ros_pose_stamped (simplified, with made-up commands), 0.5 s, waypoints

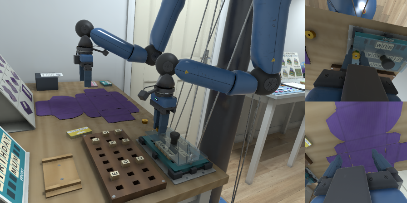R 475 -283 111, 0 0 -100, 0 -100 0, 94. L 296 100 37, 0 0 -100, -1 100 0, 25. Base. Camera 663 676 369, -47 -82 -33, -88 46 9
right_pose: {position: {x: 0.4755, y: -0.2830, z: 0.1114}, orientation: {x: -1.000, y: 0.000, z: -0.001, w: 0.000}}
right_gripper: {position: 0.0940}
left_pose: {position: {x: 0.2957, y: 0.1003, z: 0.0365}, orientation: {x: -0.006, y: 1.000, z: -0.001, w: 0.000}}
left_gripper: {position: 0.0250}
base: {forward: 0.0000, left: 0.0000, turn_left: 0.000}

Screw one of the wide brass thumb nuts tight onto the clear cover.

right_pose: {position: {x: 0.4754, y: -0.2829, z: 0.1117}, orientation: {x: -1.000, y: 0.000, z: -0.001, w: 0.000}}
left_pose: {position: {x: 0.2958, y: 0.1005, z: 0.0363}, orientation: {x: 0.135, y: 0.991, z: -0.001, w: 0.000}}
left_gripper: {position: 0.0400}
base: {forward: -0.0002, left: 0.0003, turn_left: 0.000}
